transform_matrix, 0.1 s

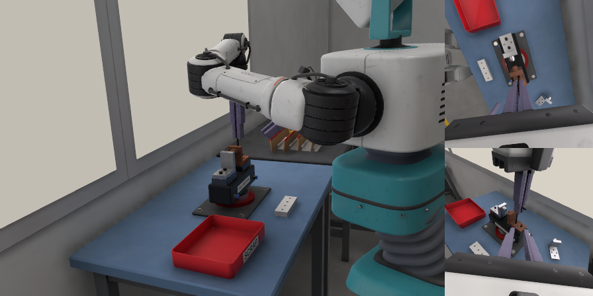R 487 -87 1049, 42 71 -57, 86 -51 0, 24. L 528 -2 1057, 0 0 -100, 96 27 0, 4. Base. Camera -344 812 1355, 73 -63 -27, -66 -75 -6
right matrix: 0.293 0.860 0.417 0.487 0.492 -0.510 0.705 -0.087 0.819 -0.001 -0.573 1.049; gripper: 0.024
left matrix: -0.270 0.963 0.002 0.528 0.963 0.269 0.003 -0.002 0.003 0.003 -1.000 1.057; gripper: 0.004
base: 0.000 0.000 0.000

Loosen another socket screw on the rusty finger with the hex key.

right matrix: 0.293 0.860 0.417 0.487 0.493 -0.510 0.705 -0.087 0.819 -0.001 -0.573 1.049
left matrix: -0.336 0.942 -0.003 0.528 0.942 0.336 0.011 -0.002 0.011 0.001 -1.000 1.063; gripper: 0.000
